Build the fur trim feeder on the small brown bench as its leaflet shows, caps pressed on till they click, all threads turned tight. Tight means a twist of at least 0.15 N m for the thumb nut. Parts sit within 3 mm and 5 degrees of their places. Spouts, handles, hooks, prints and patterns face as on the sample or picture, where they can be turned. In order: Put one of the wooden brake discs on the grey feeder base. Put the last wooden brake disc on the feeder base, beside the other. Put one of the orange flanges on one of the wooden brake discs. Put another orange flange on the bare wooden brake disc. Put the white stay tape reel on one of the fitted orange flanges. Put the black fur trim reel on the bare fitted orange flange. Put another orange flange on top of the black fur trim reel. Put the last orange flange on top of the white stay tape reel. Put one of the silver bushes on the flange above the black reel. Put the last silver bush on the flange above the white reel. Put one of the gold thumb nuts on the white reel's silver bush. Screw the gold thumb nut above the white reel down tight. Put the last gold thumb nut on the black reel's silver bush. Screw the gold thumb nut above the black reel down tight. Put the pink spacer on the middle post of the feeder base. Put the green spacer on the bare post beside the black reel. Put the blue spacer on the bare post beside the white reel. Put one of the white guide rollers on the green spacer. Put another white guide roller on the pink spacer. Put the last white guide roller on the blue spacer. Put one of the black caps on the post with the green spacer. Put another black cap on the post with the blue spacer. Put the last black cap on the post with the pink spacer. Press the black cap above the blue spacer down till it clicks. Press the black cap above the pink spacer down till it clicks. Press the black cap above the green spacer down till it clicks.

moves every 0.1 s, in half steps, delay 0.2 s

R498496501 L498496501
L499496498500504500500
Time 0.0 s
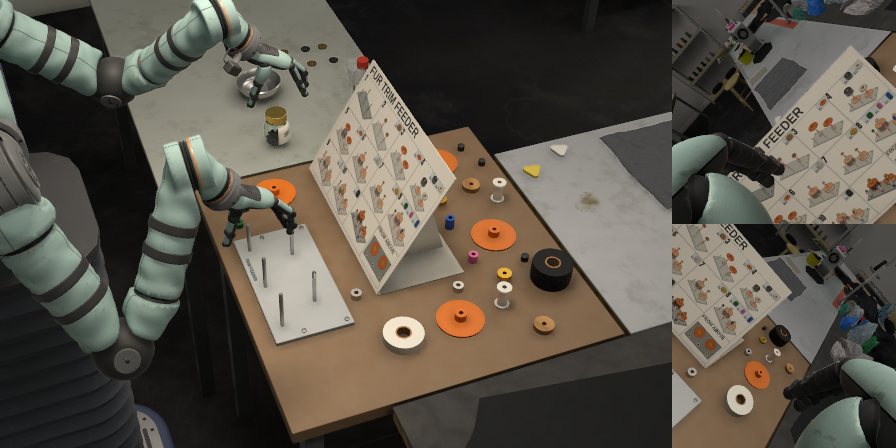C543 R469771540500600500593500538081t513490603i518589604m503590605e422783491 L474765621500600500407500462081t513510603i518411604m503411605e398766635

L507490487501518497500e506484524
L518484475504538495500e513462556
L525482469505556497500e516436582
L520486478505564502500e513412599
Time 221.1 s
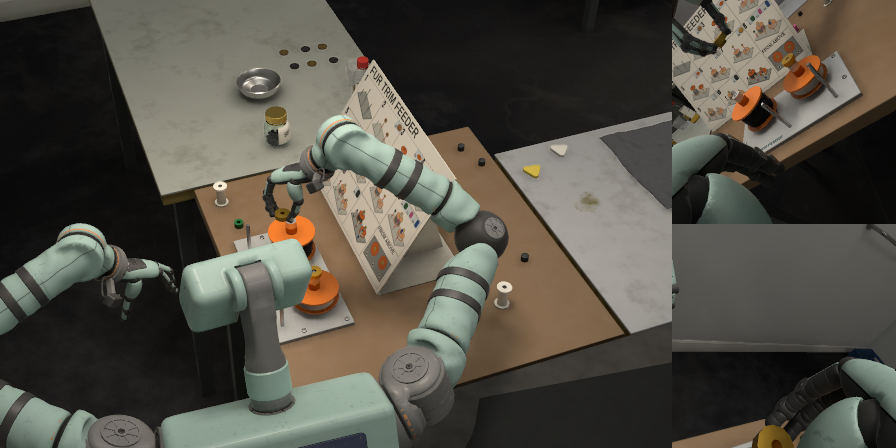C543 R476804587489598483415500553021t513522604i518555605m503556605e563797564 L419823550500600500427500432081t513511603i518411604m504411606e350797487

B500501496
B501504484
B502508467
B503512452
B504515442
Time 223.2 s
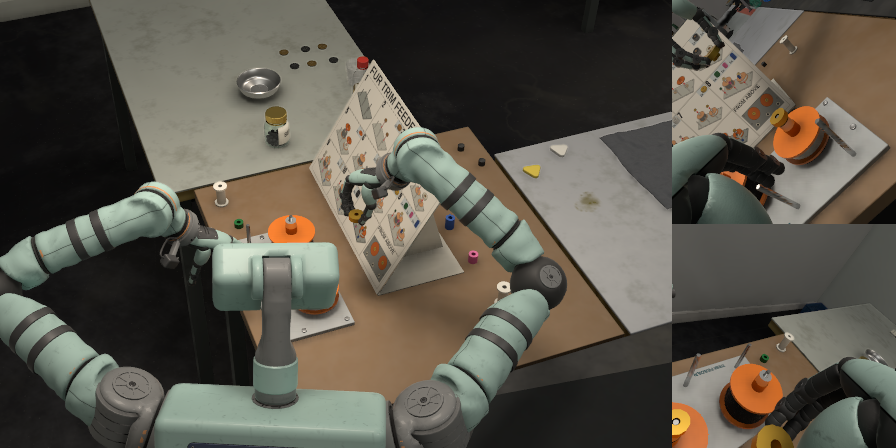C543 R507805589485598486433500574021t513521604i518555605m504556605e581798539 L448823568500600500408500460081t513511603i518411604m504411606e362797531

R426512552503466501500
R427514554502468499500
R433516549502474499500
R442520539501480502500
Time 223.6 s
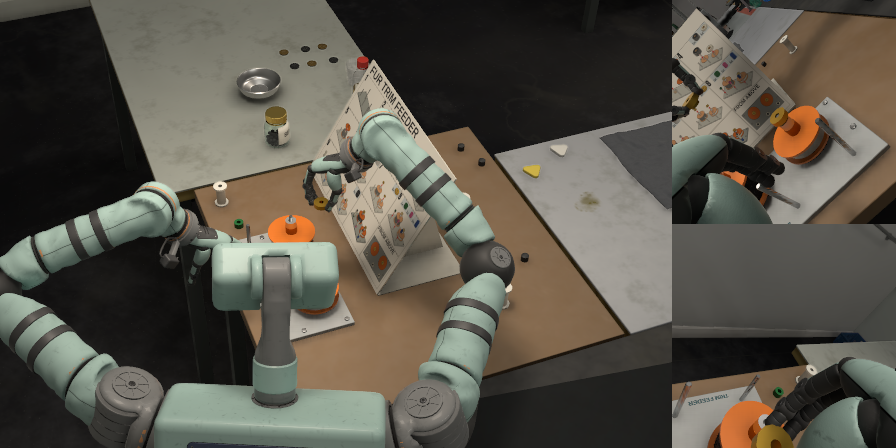C543 R491809601488598482417500556021t513521604i518555605m504556605e560800550 L448823568500600500408500460081t513511603i518411604m504411606e362797531

R463530524503488501500
R484538508503494501500
R498534501
R502526499
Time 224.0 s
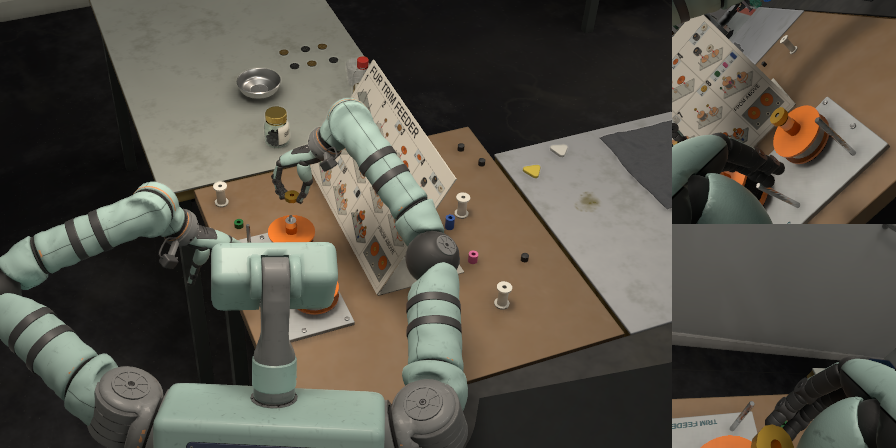C543 R479815610492598480409501542021t513521604i518555605m504556605e541800554 L448823568500600500408500460081t513511603i518411604m504411606e362797531

R501514497
hold
hold
hold
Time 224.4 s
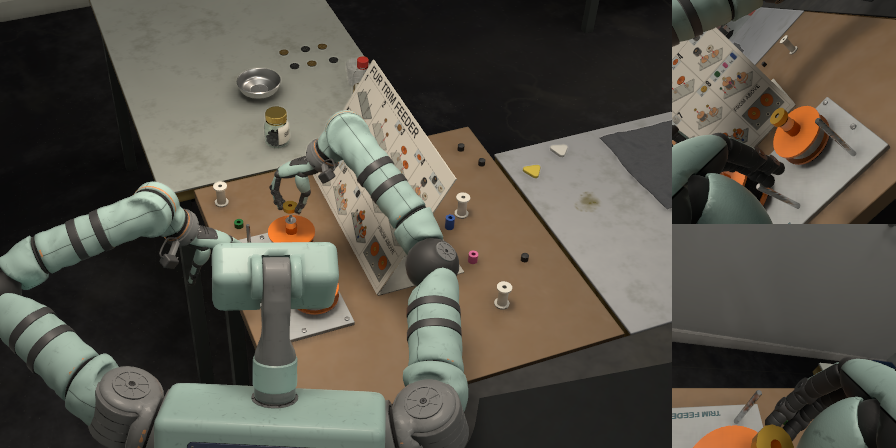C543 R478821611491598481409500542021t513521604i518555605m504556605e541805555 L448823568500600500408500460081t513511603i518411604m504411606e361797531

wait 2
R504496495
hold
R504496495
hold
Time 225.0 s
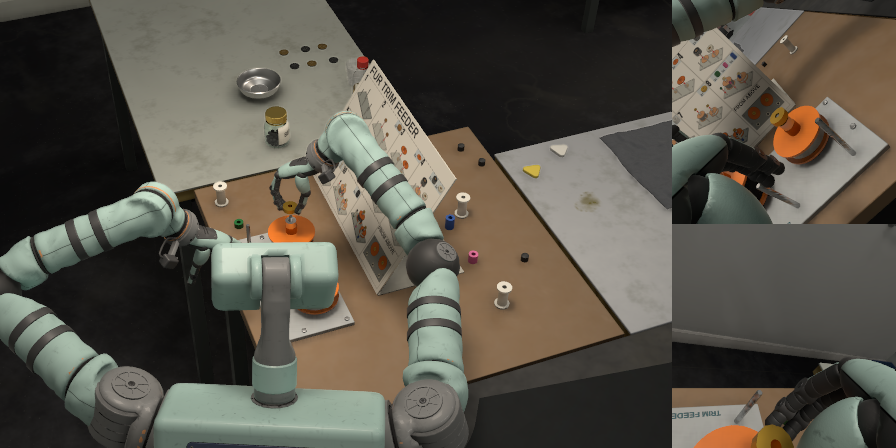C543 R478821611491598481409500542021t513521604i518555605m504556605e542805555 L448823568500600500408500460081t513511603i518411604m504411606e361797531

hold
R503504496
R502512499
R502512499
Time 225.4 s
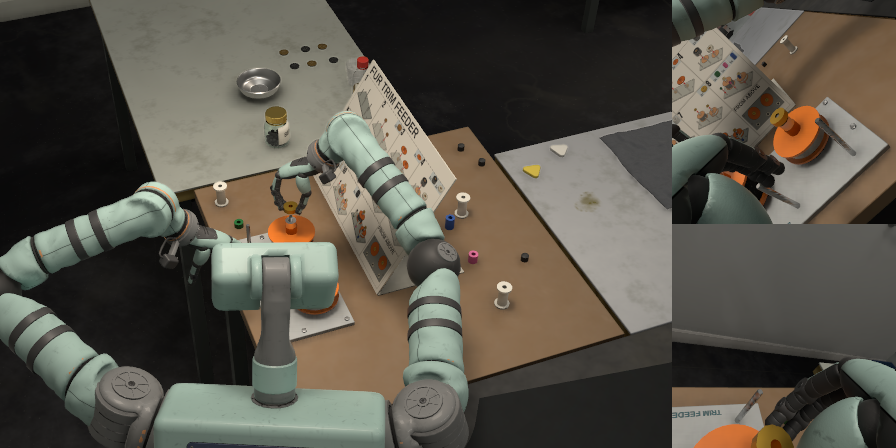C543 R478821611491598481409500542021t513521604i518555605m504556605e542805555 L448823568500600500408500460081t513511603i518411604m504411606e361797531

R503508496
R503504496
R503504496
R503504496
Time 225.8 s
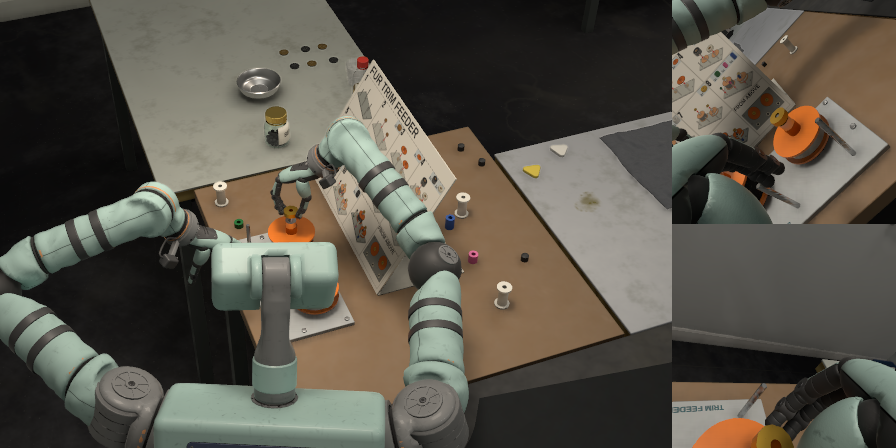C543 R478824611491598481409500542021t513521604i518555605m504556605e543807555 L448823568500600500408500460081t513511603i518411604m504411606e361797531

R503504496
hold
hold
R503496496
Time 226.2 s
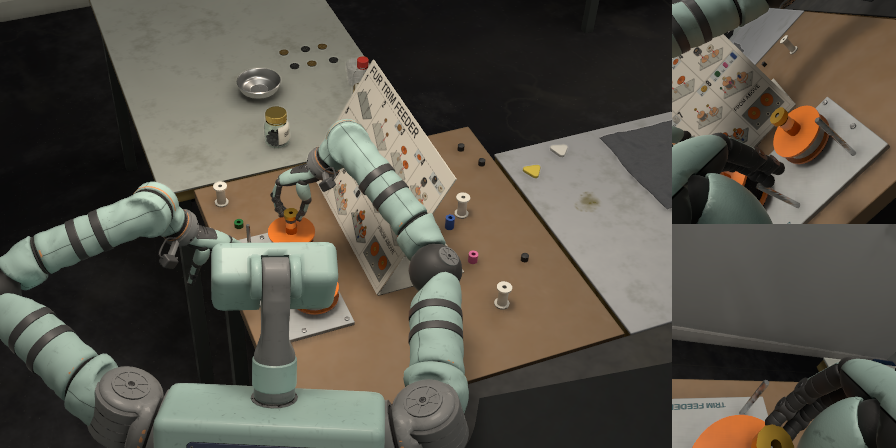C543 R478826611491598481409500542021t513522604i519555605m504556605e543808555 L448823568500600500408500460081t513511603i518411604m504411606e361797531

hold
hold
R503498496
R503500496500502500500
R503500496500512500500
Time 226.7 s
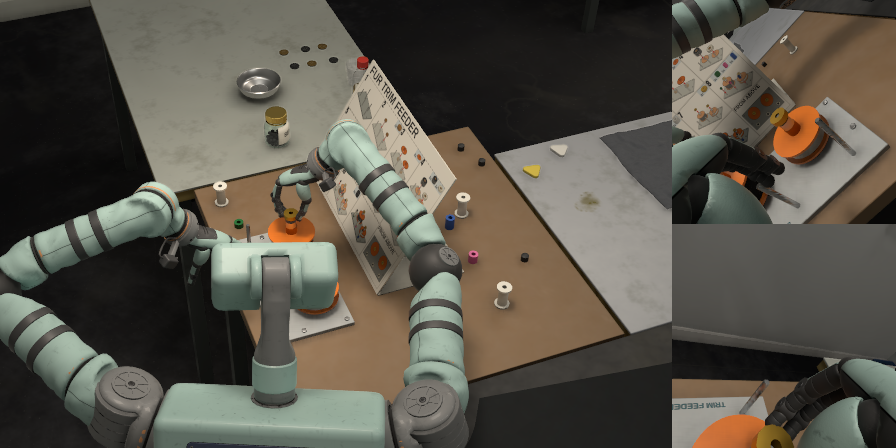C543 R478826611491598481409500542021t513522604i519555605m504556605e543808555 L448823568500600500408500460081t513511603i518411604m504411606e361797531

R503498496500522500500
R503498496500528500500
R503498496500530500500
R503498496500528500500
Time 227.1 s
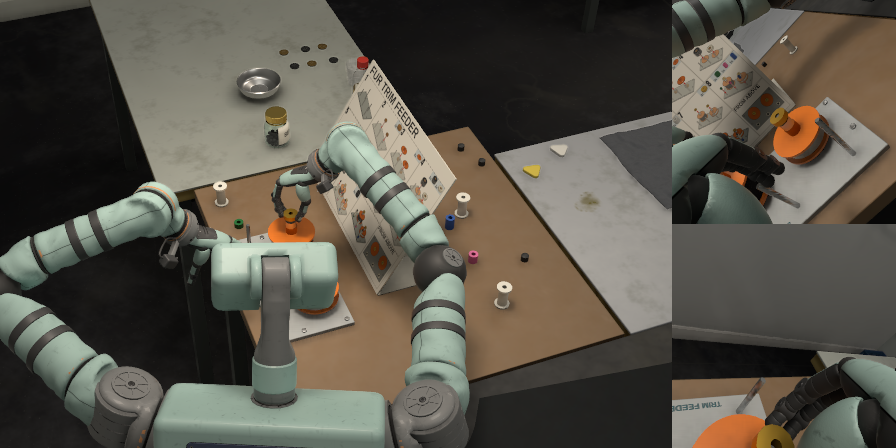C543 R478826611490598482413500549021t513522604i519555605m504556605e545809555 L448823568500600500408500460081t513511603i518411604m504411606e361797531

R503498496500528500500
R503498496500528500500
R503498496500526500500
R503498496500516500500
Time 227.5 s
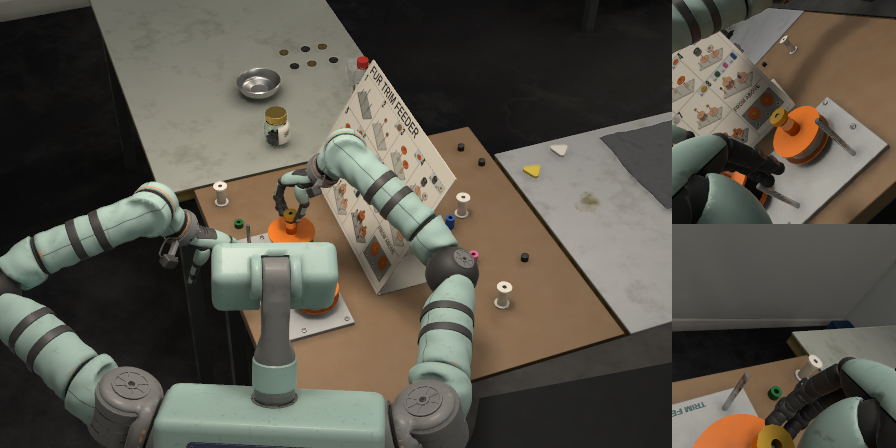C543 R478826611486598485426500567021t513522604i519555605m504556605e550808554 L448823568500600500408500460081t513511603i518411604m504411606e361797531

R503498496500506500500
hold
hold
Rt500508499i499495499m500497499
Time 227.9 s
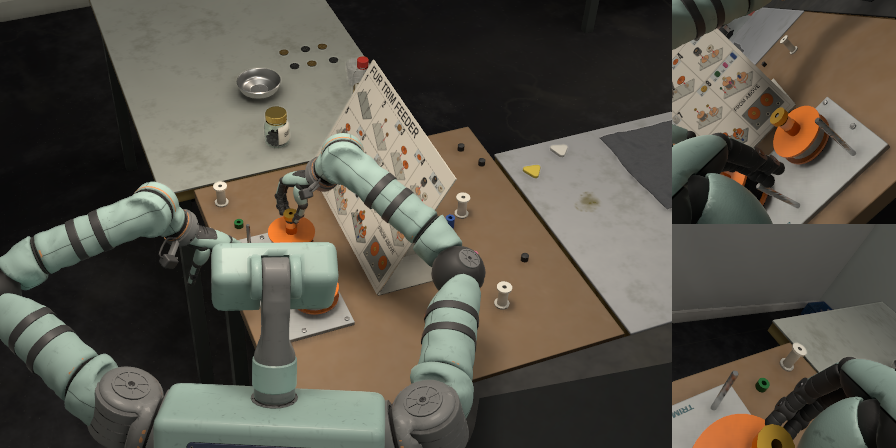C543 R478826611484598486435500576021t513522604i519555605m504556605e553808553 L448823568500600500408500460081t513511603i518411604m504411606e361797531

Rt499500500i500499500m500499500
Rt500499500i500501500m500501500
Rt500498500i500501500m500501500
Rt501498500i500502500m500502500
Rt500497500i500502500m500503500
Rt500492500i500511499m500509500
Rt500491500i499512500m499510500
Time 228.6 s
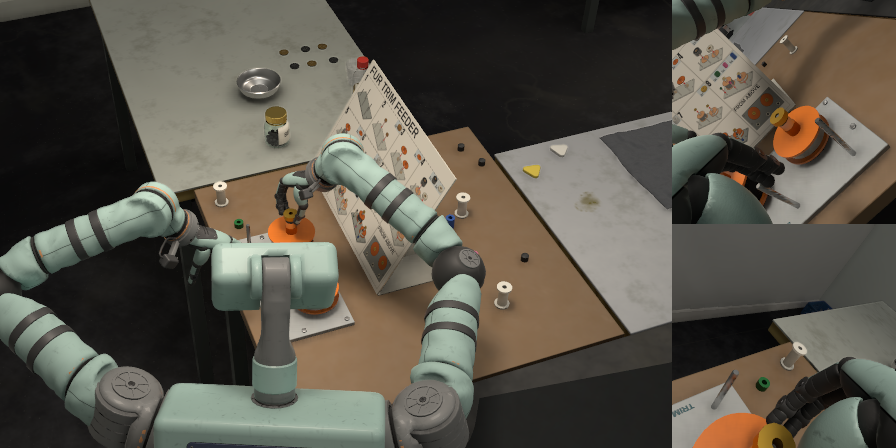C543 R478827611484598486435500576027t513519604i519558606m504559605e553808553 L448823568500600500408500460081t513511603i518411604m504411606e361797531

Ri499509500m499507500
hold
hold
hold
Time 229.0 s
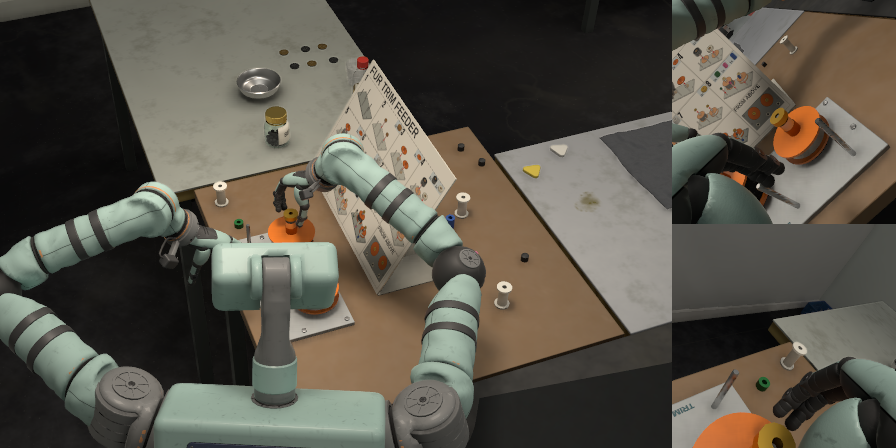C543 R478826611484598486435500576046t513510604i518569606m504569605e553808553 L448823568500600500408500460081t513511603i518411604m504411606e361797531

R501496497502500499500
R501496497506500495500
R501496497509500491500
R500496496509500491500
R500498496508500489500
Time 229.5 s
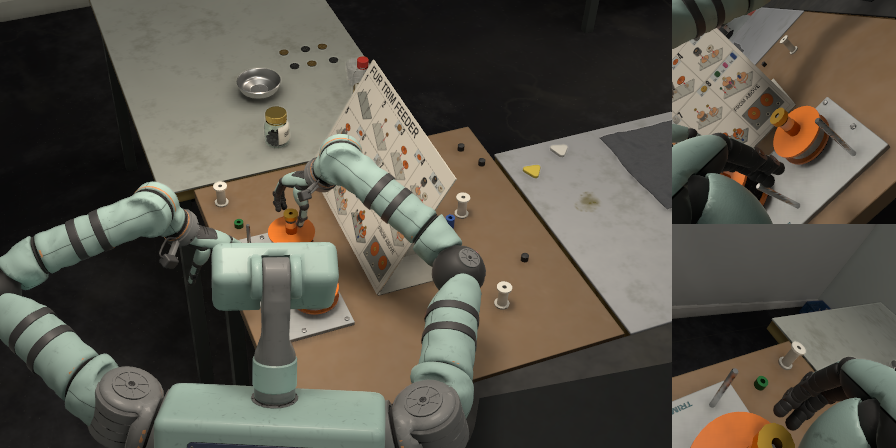C543 R478826611487599489435500576046t513510604i518569606m504569605e553807553 L448823568500600500408500460081t513511603i518411604m504411606e361797531

R500498496510500488500
R498496496511500490500
R500496496511500490500
R500496496507500492500
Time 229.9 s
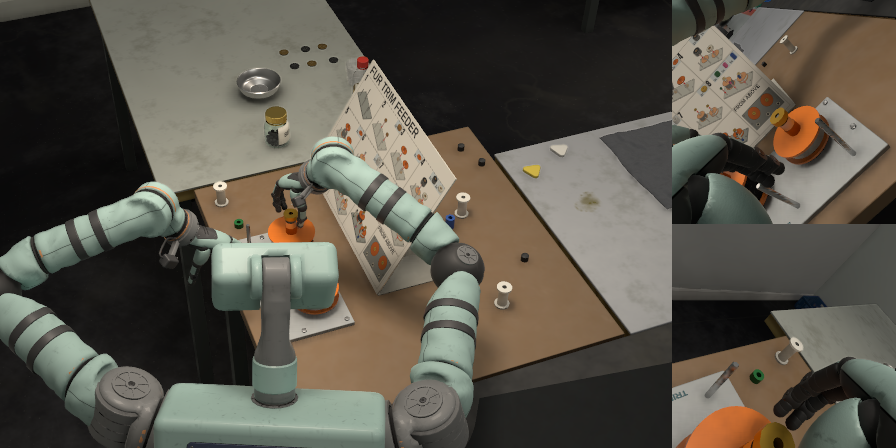C543 R478827611495600496435500576046t513510604i518569606m504569605e552806553 L448823568500600500408500460081t513511603i518411604m504411606e361797531

hold
hold
hold
hold
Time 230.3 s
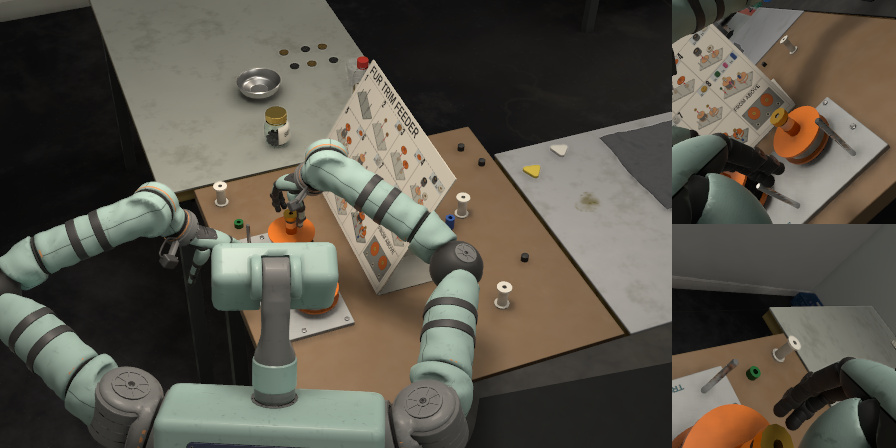C543 R478826611500600500435500576046t513510604i518569606m504569605e551804553 L448823568500600500408500460081t513511603i518411604m504411606e361797531

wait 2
R500496500
R495496512
R486498521
R479498511500496500500
R477496494502492499500
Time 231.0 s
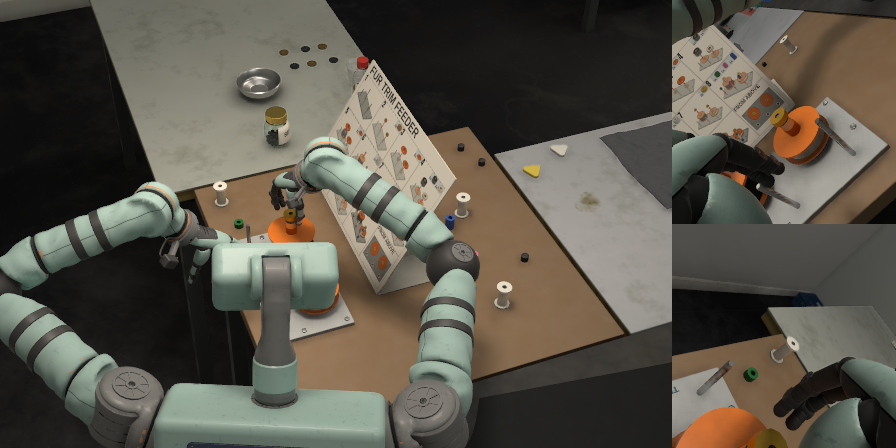C543 R477826613500600500435500576047t513510604i518569606m504569605e550804554 L448823568500600500408500460081t513511603i518411604m504411606e361797531

R476498492502490499500t501506500
R477498499500490500500t501507500
R483498507501488502500t500508500
R494498514501488502500t499508500
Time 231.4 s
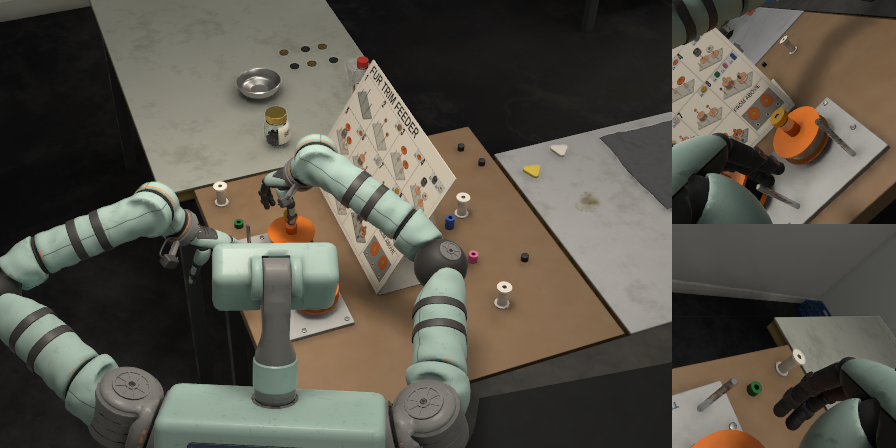C543 R472826613501600500431500572052t514504604i518569606m504569605e545804554 L448823568500600500408500460081t513511603i518411604m504411606e362797531

R503498519500488500500t497508500
R513498520500490500500t494506500
R521498518500490500500t490504500
R527500513500488500500t488498500
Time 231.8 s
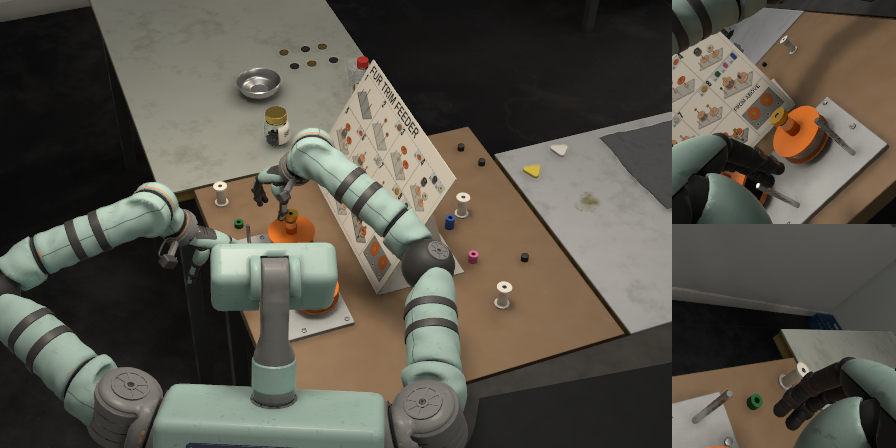C543 R470826616500600500425500566043t521513604i518569606m504569605e540805555 L447823568500600500408500460081t513511603i518411604m504411606e361797531

R528500506503488501500t489492500
R524498494503488501500t493489500
R519496484500488500500t497489500
R509496477500488500500t502494500
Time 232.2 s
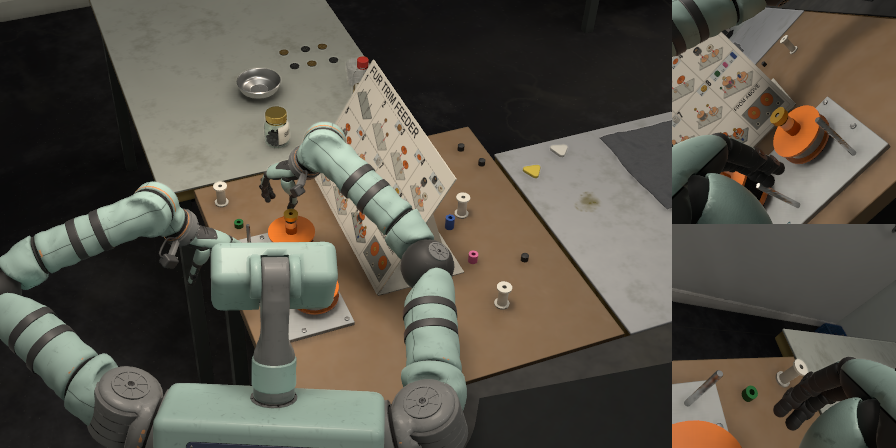C543 R474827619500600500420500560040t509517604i518569606m504569605e539806555 L448823569500600500408500460081t513511603i518411604m504411606e362797532

R500498473500488500500t505498501
R496498471500490500500
R488496472500490500500t506501501
R480496474500490500500t507503500
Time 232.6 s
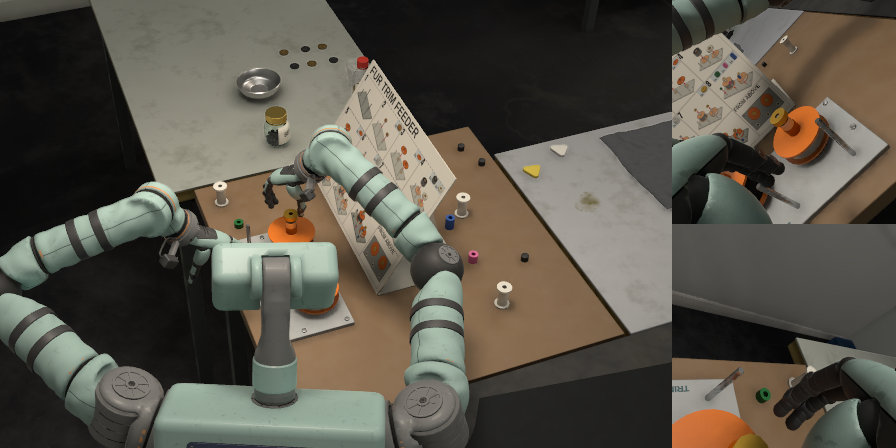C543 R476827615500600500415500552049t508507604i518569606m504569605e543807555 L448823568500600500408500460081t513511603i518411604m504411606e361797531

R476496481498490501500t507506500
R477498491498490501500
R481498503500488500500t502507500
R489496510500488500500t500505500
